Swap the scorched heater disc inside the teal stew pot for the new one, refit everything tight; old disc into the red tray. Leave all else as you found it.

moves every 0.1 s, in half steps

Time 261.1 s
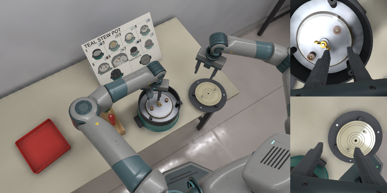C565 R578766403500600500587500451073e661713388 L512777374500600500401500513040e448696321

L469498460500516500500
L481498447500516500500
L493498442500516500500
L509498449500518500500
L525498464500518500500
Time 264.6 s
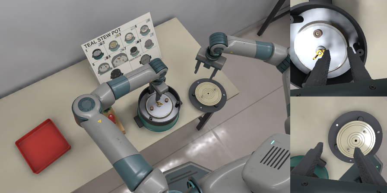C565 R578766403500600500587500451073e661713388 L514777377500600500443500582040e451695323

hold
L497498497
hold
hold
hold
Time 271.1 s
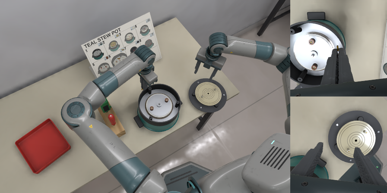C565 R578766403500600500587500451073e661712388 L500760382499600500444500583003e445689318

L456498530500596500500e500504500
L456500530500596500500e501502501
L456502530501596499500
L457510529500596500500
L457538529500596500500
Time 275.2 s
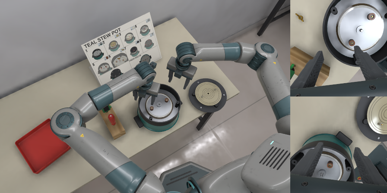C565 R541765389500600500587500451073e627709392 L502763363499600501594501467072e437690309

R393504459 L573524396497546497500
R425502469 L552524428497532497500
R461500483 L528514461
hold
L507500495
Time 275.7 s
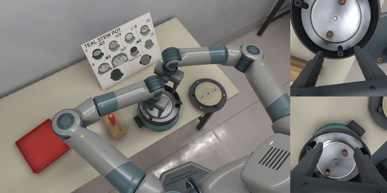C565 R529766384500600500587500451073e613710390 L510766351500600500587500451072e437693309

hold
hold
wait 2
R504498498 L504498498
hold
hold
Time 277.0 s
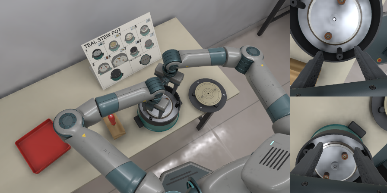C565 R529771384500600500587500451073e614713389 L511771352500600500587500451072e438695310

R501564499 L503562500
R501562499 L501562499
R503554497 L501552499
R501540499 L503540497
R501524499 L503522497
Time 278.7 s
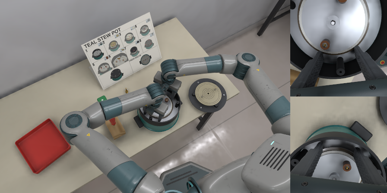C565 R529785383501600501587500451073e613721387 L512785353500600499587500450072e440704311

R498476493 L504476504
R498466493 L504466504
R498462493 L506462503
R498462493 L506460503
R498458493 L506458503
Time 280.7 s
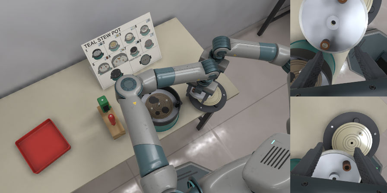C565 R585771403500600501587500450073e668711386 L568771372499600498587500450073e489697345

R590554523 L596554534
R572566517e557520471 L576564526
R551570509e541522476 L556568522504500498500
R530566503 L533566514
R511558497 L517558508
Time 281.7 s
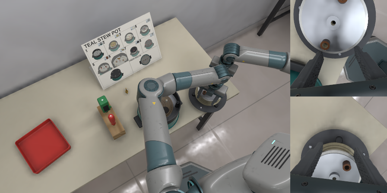C565 R601790408500600501587500450073e681718379 L584790378499600499586501450073e506709348

hold
R494504492 L499502501
R494510492 L499510501
R493516490 L499514501
R494516492 L499516501
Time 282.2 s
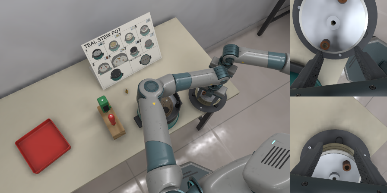C565 R601792408500600501586500450073e681719379 L584793378499600499586501450073e506710348

R494516492 L500516503
R494516492 L501514501
R494514492 L501514501
R494514492 L501512501
R495514493 L500514503
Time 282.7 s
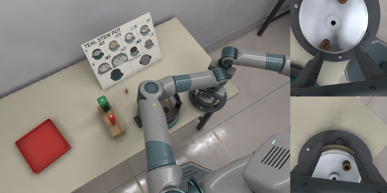C565 R601796408500600501587500450073e680721379 L584797378499600499586501450073e507713347

R495516493 L500514503
R495518493 L500518503
R495518493 L500518503
R497512492 L501512501
hold
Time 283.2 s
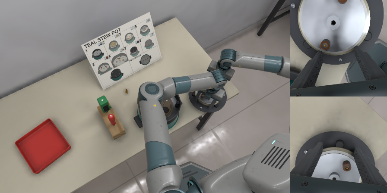C565 R601800408500600501587500450073e680723378 L583800378499600499586501450073e507715347

hold
R495500493497500500500 L500502503501500499500
hold
hold
hold
R497498497 L500500500
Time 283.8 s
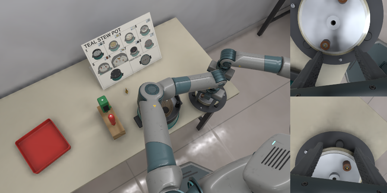C565 R601800408501600501586500450073e680723378 L584800378499600499586500450073e507715347

R501498501 L499500499
R502496504 L496498496
R503488506 L495492493
R503458506 L494460492
R501428501 L493422493500498500540
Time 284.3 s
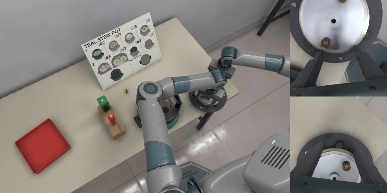C565 R602797409500600500587500450073e680722378 L583797377500600500587500450072e506714347

R500434500 L477388493500490500540
R498458493500496500540 L457372491500480500540
R491472481500472500540 L437368489500472500515
R482470467500444500540e492480509 L423374486500468500500
R475462456500422500517 L402394483500456500500
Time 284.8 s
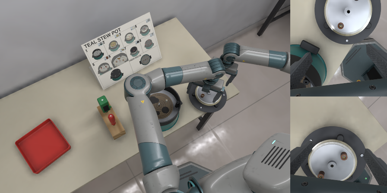C565 R600788406500600500595500468128e681717379 L572771376500600501594500465128e494699347

R474460452500414500500 L382418481500442500500
R472460450500412500500 L365450479499432501500
R472460450500414500500 L355472478497428500500
R472460450499414499500 L349490478497426500500
R475462453499418499500 L349494478500426500500
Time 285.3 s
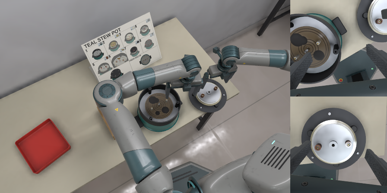C565 R595780397500600500597500526128e679713381 L546763372500600500600500510128e469692336

R483472465500442500500 L350496477500428500500e388496424
R491486481500470500500 L359496476499432501500e399490424
R497494492e494494503 L400496482499452501500e432494444
hold
L484496496
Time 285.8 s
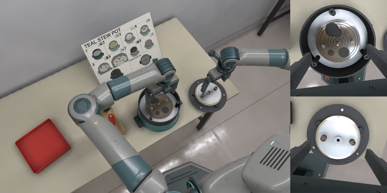C565 R593777393500600500587500550128e677711382 L521762368500600500586500550128e450691322

hold
hold
hold
hold
hold
R497496497 L497498497
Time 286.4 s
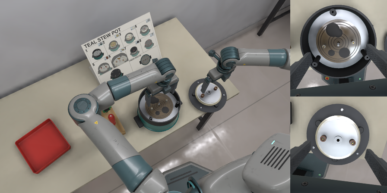C565 R593777393500600500587500550128e677711382 L520762368499600500586501550128e450691322

hold
hold
R497498497
hold
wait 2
R500534497 L500536497500500500490
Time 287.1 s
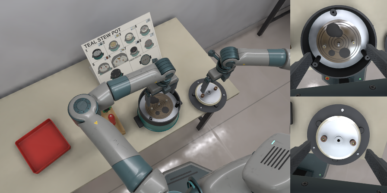C565 R592777393500600500587500550128e677711383 L520762368499600500586501550128e449691322

R500568497 L500574497501500499500
R500590497 L498598496
R497586500500500500500 L500594497
R499572499 L498578496
R500554497 L501560496
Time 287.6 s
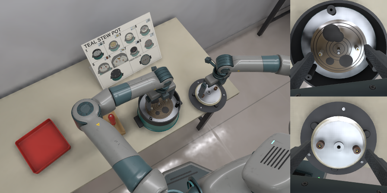C565 R592792393500600500587500550128e676719381 L520778368500600500586500550118e449702322

R500532497 L500536497
R500514497
hold
hold
hold
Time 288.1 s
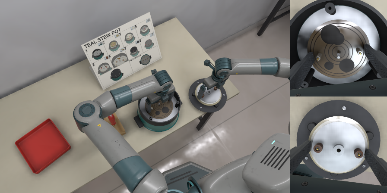C565 R592798393500600500587500550128e676721380 L520784368500600500586500550118e450705321

R500498497500500500460 L500498497500500500460
R500498497500500500460 L500498497500500500460
R500498497500500500460 L500498497500500500460
R500498500500500500460 L500498497500500500490
R500498500500500500460 L500498497500500500490
R500498500500500500460 L500498497500500500490
hold
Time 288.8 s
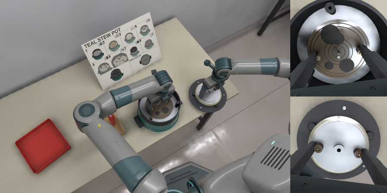C565 R592798393500600499587500550108e676721380 L520784368500600500586500550101e450705321

hold
hold
hold
hold
hold
hold
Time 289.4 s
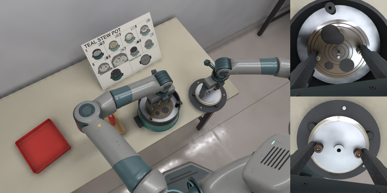C565 R592798393500600499587500550108e676721380 L520784368500600500586500550101e450705321

hold
hold
R500498497
hold
hold
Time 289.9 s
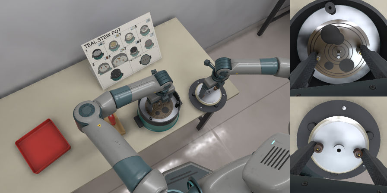C565 R592798393500600500587500550108e676721380 L520784368500600500586500550101e450705321

hold
hold
hold
hold
hold
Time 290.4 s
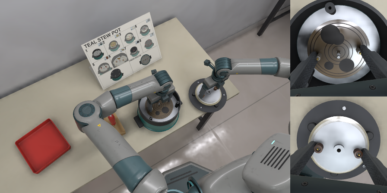C565 R592798393500600500587500550108e676721380 L520784368500600500586500550101e450705321

hold
hold
hold
hold
hold
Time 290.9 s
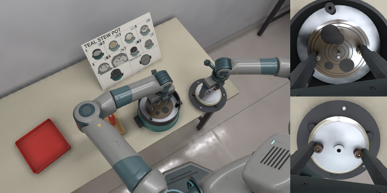C565 R592798393500600500587500550108e676721380 L520784368500600500586500550101e450705321

hold
hold
hold
hold
hold
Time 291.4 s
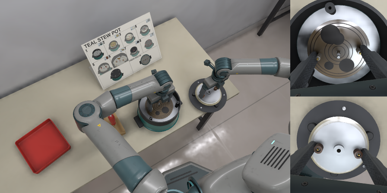C565 R592798393500600500587500550108e676721380 L520784368500600500586500550101e450705321

hold
hold
hold
hold
hold
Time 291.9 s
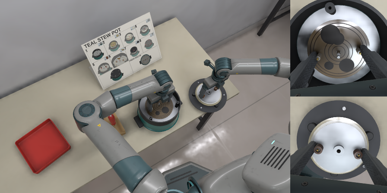C565 R592798393500600500587500550107e676721380 L520784368500600500586500550101e450705321

hold
hold
hold
hold
hold
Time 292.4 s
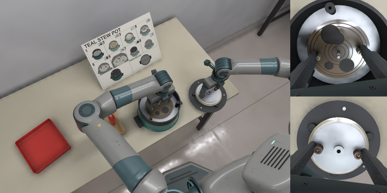C565 R592798393500600500587500550107e676721380 L520784368500600500586500550101e450705321

hold
hold
hold
hold
hold
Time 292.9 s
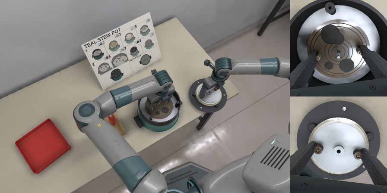C565 R592798393500600500587500550107e676721380 L520784368500600500586500550101e450705321

hold
hold
hold
hold
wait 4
R500488497 L500482497
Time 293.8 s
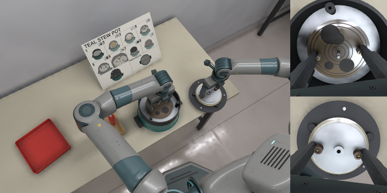C565 R592798393500600500587500550107e676721380 L520784368500600500586500550101e450705321

R500476497 L500466497
R499456499 L500446497
R494434497 L500432497
R470414489e471460522 L498420496
R441398479 L491410495500498500500
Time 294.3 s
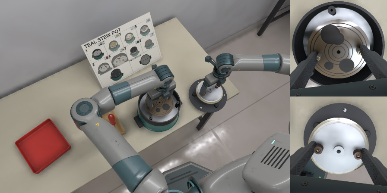C565 R590787392500600499587500549107e675717382 L520772368500600500586500551101e449699321

R418388471 L458408486500496500500
R409386469 L418412474500492500500
R408384467 L389418464500490500500e430448422
R408390464500498500500 L378422459500488500500
R399416462 L376424457500488500500
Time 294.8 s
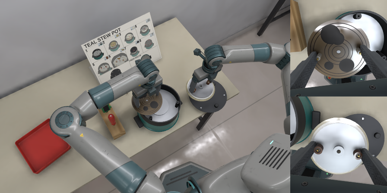C565 R571764385500600499587500550107e657707390 L501754362500600501583499556101e438688309

R386446458 L376424457500488500500
R373474455e366482516 L375432459499486501500
R366486453e357486508 L372440459499486501500
R365492452e357490499 L367458459499486501500
R366496451501498501500e359500491 L362478455500486500500
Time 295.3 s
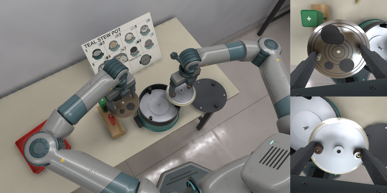C565 R543760376501600499586500550107e629703392 L474742353500600500577500564101e425682287

R366500451 L361492454500486500500
R375508453 L361496454500486500500
R401528463 L361498454499486501500
R435548476 L361498454499486501500
R470558489 L364502456500486503500e484506423
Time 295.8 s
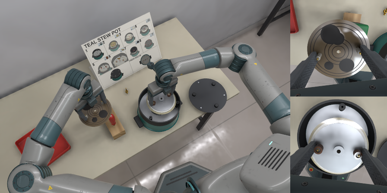C565 R521766368501600500586500551107e604705388 L443742343501600500570499571101e417685265

R491556495 L366512456500486503500
R504536498 L372536459500486503500
R504516498 L379560460500486503500
L385580463500488503500
L388586462500488503500
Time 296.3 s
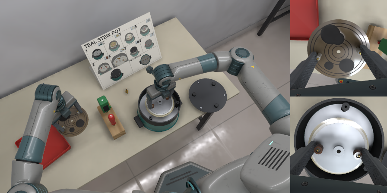C565 R520772368500600500586500551107e603711387 L418751336501600500563500577101e415689250

L389588464501488501500
L391588465501488501500
L391588465501490501500
L389588464500490503500e500524503
L389588464500488503500e501522514
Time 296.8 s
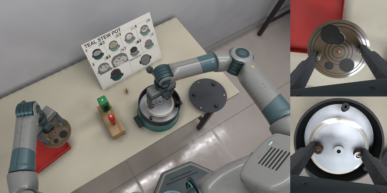C565 R520772368500600500586500551107e603711387 L394771328501600500557499582101e415695245

L391588465500488503500
L391588465500488503500
L397582468500490503500
L427556476
L464528489
